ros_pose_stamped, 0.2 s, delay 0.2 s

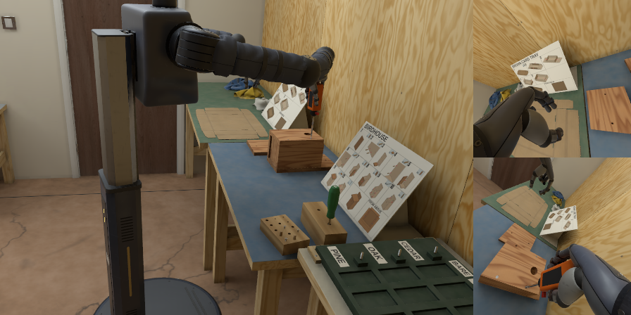R 664 49 309, 9 -2 -100, 39 92 2, 34, tips 0 19 122, 21 65 124, 5 71 124, -13 76 121, -28 68 109. L 597 433 289, -6 0 -100, -96 -27 6, 40, tips 15 -19 124, 24 -74 125, 7 -75 126, -10 -40 66, -22 -39 59. Base. Camera -340 -1243 723, 43 81 -39, 89 -44 6
right_pose: {position: {x: 0.6642, y: 0.0487, z: 0.3085}, orientation: {x: 0.197, y: 0.979, z: 0.001, w: 0.045}}
right_gripper: {position: 0.0344}
right_thumb: {thumb_x: 0.0002, thumb_y: 0.0188, thumb_z: 0.1224}
right_index: {index_x: 0.0214, index_y: 0.0648, index_z: 0.1240}
right_middle: {middle_x: 0.0050, middle_y: 0.0714, middle_z: 0.1244}
right_ring: {ring_x: -0.0127, ring_y: 0.0760, ring_z: 0.1211}
right_little: {little_x: -0.0281, little_y: 0.0681, little_z: 0.1091}
left_pose: {position: {x: 0.5969, y: 0.4330, z: 0.2887}, orientation: {x: 0.798, y: -0.602, z: -0.023, w: 0.018}}
left_gripper: {position: 0.0397}
left_thumb: {thumb_x: 0.0151, thumb_y: -0.0195, thumb_z: 0.1245}
left_index: {index_x: 0.0237, index_y: -0.0737, index_z: 0.1252}
left_middle: {middle_x: 0.0066, middle_y: -0.0746, middle_z: 0.1256}
left_ring: {ring_x: -0.0098, ring_y: -0.0405, ring_z: 0.0661}
left_little: {little_x: -0.0216, little_y: -0.0393, little_z: 0.0593}
base: {forward: 0.0000, left: 0.0000, turn_left: 0.000}

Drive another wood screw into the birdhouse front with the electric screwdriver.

right_pose: {position: {x: 0.6665, y: 0.0467, z: 0.2878}, orientation: {x: 0.200, y: 0.979, z: 0.000, w: 0.034}}
right_gripper: {position: 0.0192}
right_thumb: {thumb_x: 0.0169, thumb_y: 0.0583, thumb_z: 0.1102}
right_index: {index_x: 0.0202, index_y: 0.0513, index_z: 0.1196}
right_middle: {middle_x: 0.0044, middle_y: 0.0619, middle_z: 0.1220}
right_ring: {ring_x: -0.0115, ring_y: 0.0722, ring_z: 0.1209}
right_little: {little_x: -0.0280, little_y: 0.0680, little_z: 0.1091}
left_pose: {position: {x: 0.6010, y: 0.4336, z: 0.2863}, orientation: {x: 0.798, y: -0.602, z: -0.024, w: 0.020}}
left_thumb: {thumb_x: 0.0151, thumb_y: -0.0190, thumb_z: 0.1244}
left_index: {index_x: 0.0237, index_y: -0.0739, index_z: 0.1252}
left_middle: {middle_x: 0.0065, middle_y: -0.0747, middle_z: 0.1256}
left_ring: {ring_x: -0.0098, ring_y: -0.0405, ring_z: 0.0663}
left_little: {little_x: -0.0216, little_y: -0.0394, little_z: 0.0590}
base: {forward: -0.0001, left: 0.0000, turn_left: 0.000}
